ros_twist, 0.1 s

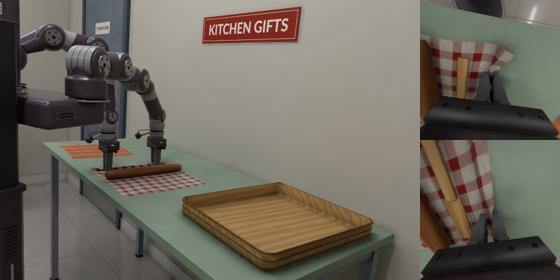R 584 -84 13, -1 -2 -100, 43 90 -2, 16. L 377 15 13, -1 -2 -100, 43 90 -2, 9. Base. Camera -737 -1017 444, 88 44 -18, 46 -89 8

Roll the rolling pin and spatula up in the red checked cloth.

right_twist: {linear: {x: 0.000, y: 0.000, z: 0.000}, angular: {x: 0.00, y: 0.00, z: 0.00}}
right_gripper: {position: 0.006}
left_twist: {linear: {x: 0.000, y: 0.000, z: 0.000}, angular: {x: 0.00, y: 0.00, z: 0.00}}
left_gripper: {position: 0.000}
cmd_vel: {linear: {x: 0.000, y: 0.000}, angular: {z: 0.00}}
